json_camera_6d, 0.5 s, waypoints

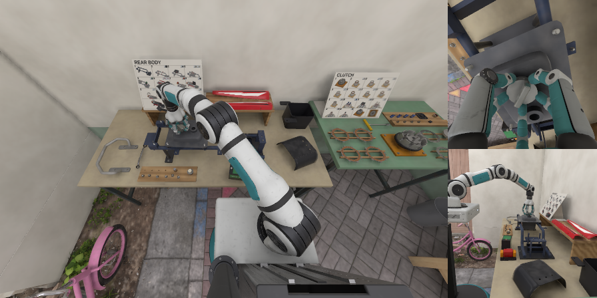R -264 -130 901, 1 55 83, 97 -22 13, 50, tips 0 -32 147, 30 -10 146, 19 27 146, -20 28 146, -33 -10 146. Base. Head 0 57. Camera 906, 0 -54 -84
{"arm": {"position": [-0.264, -0.130, 0.901], "rotation": [-0.252, -0.803, 0.539, 0.968, -0.217, 0.129], "gripper": 0.050, "thumb": [0.000, -0.032, 0.147], "index": [0.030, -0.010, 0.146], "middle": [0.019, 0.027, 0.146], "ring": [-0.020, 0.028, 0.146], "little": [-0.033, -0.010, 0.146]}, "base": [0.000, 0.000, 0.000], "head": [0.001, 0.996]}

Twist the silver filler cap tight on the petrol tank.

{"arm": {"position": [-0.263, -0.130, 0.900], "rotation": [0.235, -0.811, 0.535, 0.972, 0.190, -0.139], "gripper": 0.035, "thumb": [0.000, -0.018, 0.141], "index": [0.012, -0.004, 0.138], "middle": [0.009, 0.013, 0.139], "ring": [-0.010, 0.013, 0.139], "little": [-0.015, -0.005, 0.139]}, "base": [0.000, 0.000, 0.000], "head": [0.001, 0.996]}
